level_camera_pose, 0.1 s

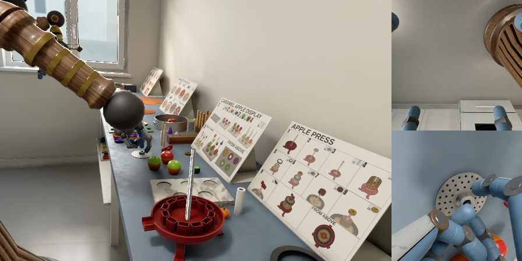R -223 454 1168, 32 93 19, 93 -27 -26, 0, tips 0 34 120, 42 0 179, 0 42 179, 18 0 148. L -724 193 1500, 0 100 0, 92 0 -40, 195, tips 0 110 179, 110 0 179, 0 -110 179, -110 0 179. Base. Camera 479, 3 28 96, 100 -9 0
R444614542532593519593473474000t500500500i500500500m500500500r500500500 L319548625500600500592500460195t500500500i500500500m500500500r500500500 B500500500

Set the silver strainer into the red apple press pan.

R444616542532593520593473474000t500500499r501500499
